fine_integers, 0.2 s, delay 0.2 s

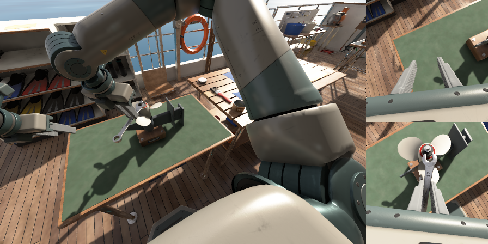R 527 -37 266, 26 -23 -94, -66 -75 0, 17. L 612 220 225, 50 -18 -85, -32 -95 0, 54. Base. Camera 124 -38 601, 59 -34 -73, -50 -87 0
52691,-3705,26620,27816,-10437,5006,1746,61246,22041,22453,28913,-4761,8342,5403,0,0,0

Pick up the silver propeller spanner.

53556,-4129,26157,27864,-10319,5005,0,61239,22047,22454,28928,-4769,8341,5403,-10,20,-5
